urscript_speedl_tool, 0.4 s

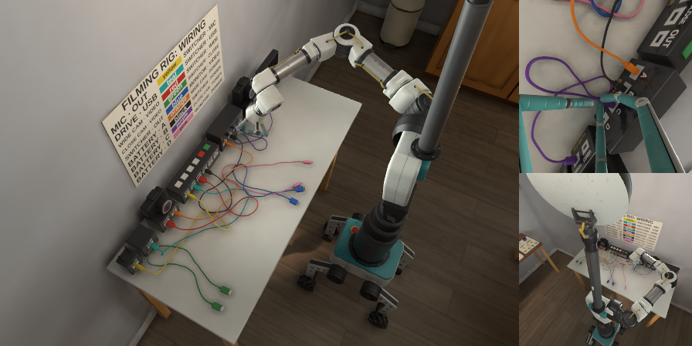R -75 1319 1043, -41 88 22, -79 -47 40, 21, tips 0 -29 167, 7 -9 196, -6 -10 196. Base. Camera 1367, 0 85 53, 100 0 0

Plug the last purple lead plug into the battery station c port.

speedl(in_tool([0.000, -0.032, -0.009, 0.00, 0.00, 0.00]), a=5)
rq_move(221)
set_thumb([0.000, 0.000, 0.000])
set_index([0.032, 0.021, 0.017])
set_middle([-0.041, 0.021, 0.017])
set_base([0.000, 0.000, 0.000])
